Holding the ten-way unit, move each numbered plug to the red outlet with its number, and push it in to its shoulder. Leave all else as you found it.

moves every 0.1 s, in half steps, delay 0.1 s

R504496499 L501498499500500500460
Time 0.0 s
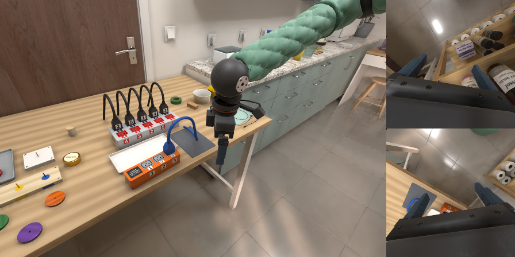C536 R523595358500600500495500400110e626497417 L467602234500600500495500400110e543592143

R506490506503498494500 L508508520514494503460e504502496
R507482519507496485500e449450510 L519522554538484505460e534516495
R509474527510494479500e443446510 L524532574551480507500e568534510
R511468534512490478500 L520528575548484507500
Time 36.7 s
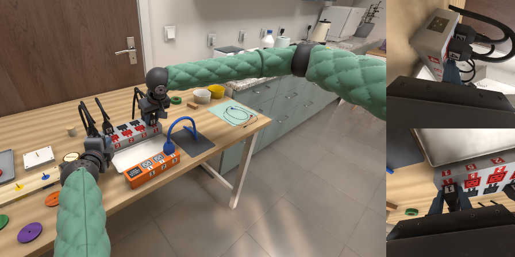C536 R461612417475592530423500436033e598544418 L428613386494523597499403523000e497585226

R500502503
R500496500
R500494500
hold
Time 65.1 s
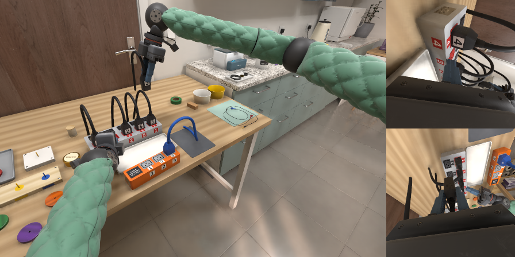C536 R454569425474594479564500423025e592539418 L433613385484537591493407536000e485563218

R418496426 L497500491499512501500
R418498426 L497500491499510501500
R421498426 L495500491500508500500
R422498425 L495500491500510500500
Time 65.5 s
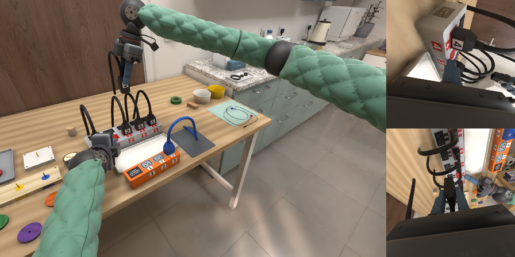C536 R436569410475594479564500423025e574543414 L433613384492538592496407537000e487572217

R428506425 L495500491500510500500
R439520425e430516473 L495500491499510501500
R476550434e468520487 L495500491499508501500
R512576452e506526500 L493500490499508501500
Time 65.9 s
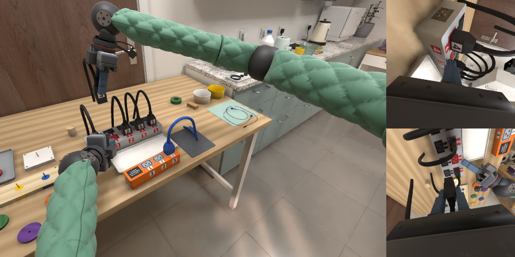C536 R424575394475595479564500423025e563546410 L432613383500537593499407537000e490577219

R526590469e521530505 L495500491499508501500
R517588481e508528500 L493500490499508501500
R509584489 L495500491499508501500
R506582494 L493500490500508500500
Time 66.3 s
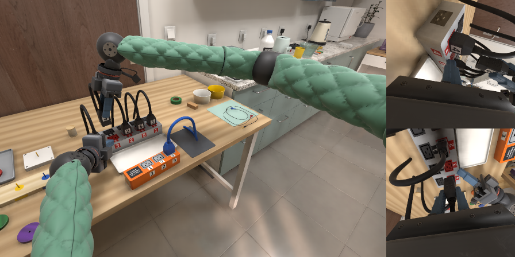C536 R428595390475594479564500423025e568550411 L431613382506537593502407537000e492579222

R506558500 L493502493500508500500
R508534503 L494504494499506501500
R511512506 L496504496
R513502507
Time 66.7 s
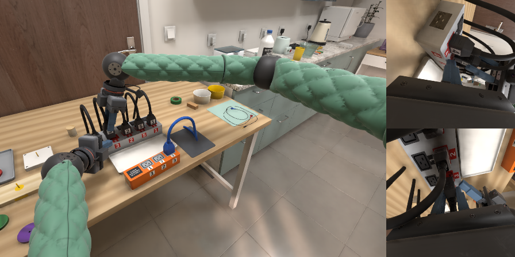C536 R429604390475594479564500423025e570553411 L431613382511537592504407537000e493579225

R508498506
hold
hold
hold
hold
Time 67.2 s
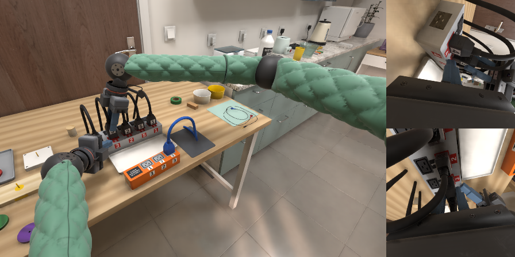C536 R430604391475594479564500423025e571553412 L431613382512537592504407537000e494579225

hold
hold
R503496497
R503494497
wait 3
R500500497
R500504497499500501500
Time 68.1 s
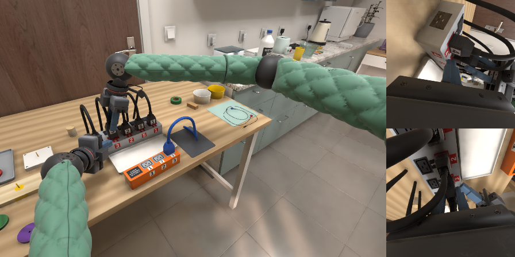C536 R430604391475594479564500423025e571553412 L431613382512537592504407537000e494579225

R501508499
R501510499
R501514499
R501516499
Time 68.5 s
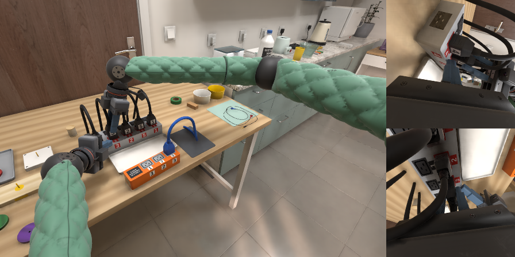C536 R430607391474594479564500423025e571554412 L431613382512537592504407537000e494579225

R501518499500500500500
R501526499
R501532499
R501538499
